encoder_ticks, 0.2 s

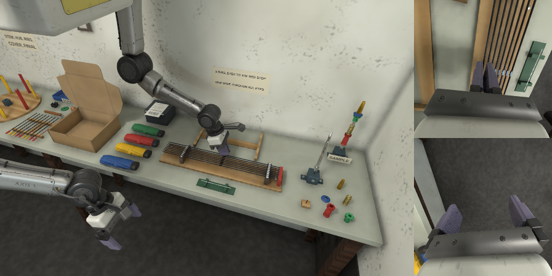R joints -33 26 -22 102 -9 -41 39, 195 -260 98, 43 0 -91, 0 -100 0, 94. L joints -9 -6 0 77 -7 -46 2, 369 181 54, 38 0 -93, 0 -100 0, 6. Torso joints 650. Base. Camera 535 -520 742, -25 72 -65, 95 32 -1
1672,2338,1800,3212,1943,1577,2495,94,1947,1975,2049,2924,1963,1525,2071,6,650,0,0,2048

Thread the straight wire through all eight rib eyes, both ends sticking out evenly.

1689,2350,1767,3212,1925,1563,2535,54,1944,1975,2049,2935,1963,1518,2069,8,650,0,0,2048
